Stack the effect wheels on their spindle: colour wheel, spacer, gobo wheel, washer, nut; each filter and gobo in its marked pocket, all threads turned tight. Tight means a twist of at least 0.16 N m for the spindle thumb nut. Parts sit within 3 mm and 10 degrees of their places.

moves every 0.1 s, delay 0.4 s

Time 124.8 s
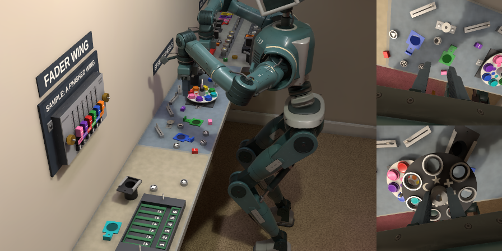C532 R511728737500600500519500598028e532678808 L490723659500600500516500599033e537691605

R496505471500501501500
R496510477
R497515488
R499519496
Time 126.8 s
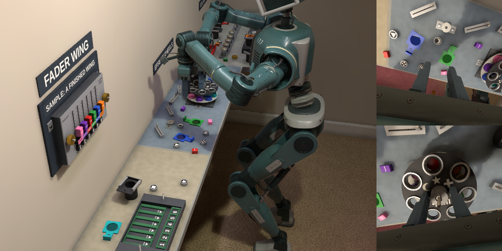C532 R507743717500600500520500598039e526685789 L490723659500600500516500599033e537691605

R501464508
R503467521500501500500
R505481538500504500500
R508495551500505499500
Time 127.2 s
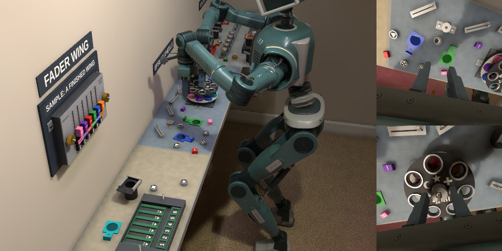C532 R507739717500600500520500598039e526684789 L490723659500600500516500599033e537691605

R509500555500506499500
R509500554500505499500e519499551
R509500554500505500500
R509500554501505500500
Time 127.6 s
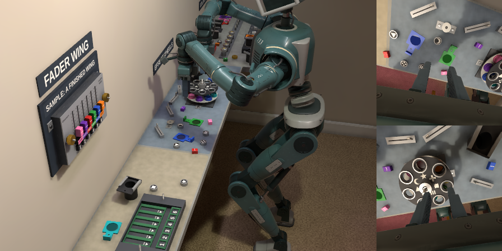C532 R509728731500600500524501597031e530678803 L490723659500600500516500599033e537691605

R508500554501505499500
R508500554501505499500
R508500554500506500500
R509500554500506500500
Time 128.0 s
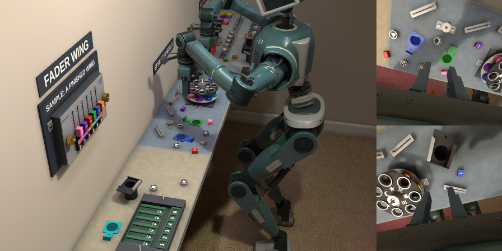C532 R513728753499600499531501595031e539679824 L490723659500600500516500599033e537691605

R508500554500505500500e539509535
R508500554501505499500e540506530
R508500554501505499500
R508500554501505500500
